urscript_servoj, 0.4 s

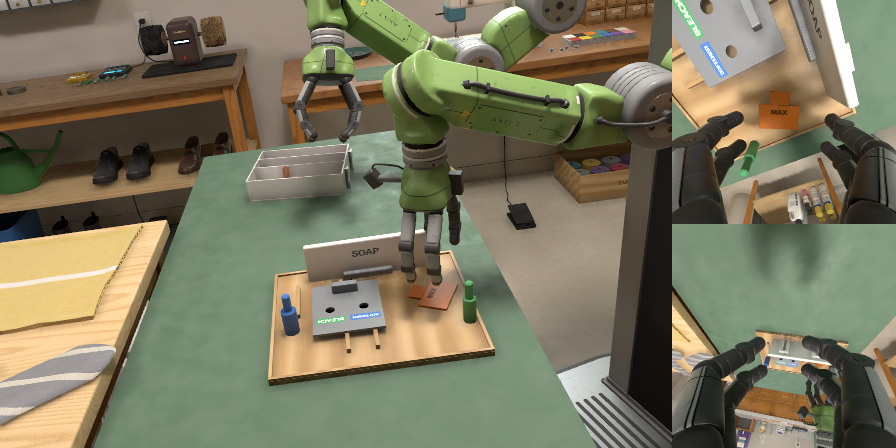R joints 17 3 39 88 137 165 -63, 533 -216 192, 25 41 -88, -96 23 -17, 40, tips 18 -28 147, 18 28 147, -18 28 147, -18 -28 147. L joints -17 -9 58 60 124 142 -171, 483 77 77, -2 0 -100, -67 -74 1, 90, tips 18 53 147, 18 -53 146, -18 -53 146, -18 53 146. Torso joints 756. Base. Camera 817 782 551, -23 -86 -46, -94 33 -13
servoj([0.3009, 0.0536, 0.6872, 1.5311, 2.3915, 2.8723, -1.0952]) # right
rq_move(174) # right
set_thumb([0.018, -0.028, 0.147]) # right
set_index([0.018, 0.028, 0.147]) # right
set_middle([-0.018, 0.028, 0.147]) # right
set_ring([-0.018, -0.028, 0.147]) # right
servoj([-0.2885, -0.1626, 1.0182, 1.0492, 2.1724, 2.4865, -2.9894]) # left
rq_move(72) # left
set_thumb([0.018, 0.053, 0.147]) # left
set_index([0.018, -0.053, 0.146]) # left
set_middle([-0.018, -0.053, 0.146]) # left
set_ring([-0.018, 0.053, 0.146]) # left
set_torso([0.756])
set_base([0.000, 0.000, 0.0000])

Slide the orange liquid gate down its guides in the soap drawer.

servoj([0.3007, 0.0564, 0.6757, 1.5371, 2.3982, 2.8641, -1.0892]) # right
rq_move(173) # right
set_index([0.018, 0.029, 0.147]) # right
set_middle([-0.018, 0.029, 0.147]) # right
servoj([-0.2781, -0.1697, 0.9765, 1.0546, 2.2457, 2.3815, -2.9413]) # left
rq_move(100) # left
set_thumb([0.018, 0.044, 0.147]) # left
set_index([0.018, -0.047, 0.146]) # left
set_middle([-0.018, -0.047, 0.146]) # left
set_ring([-0.018, 0.047, 0.146]) # left
set_torso([0.757])
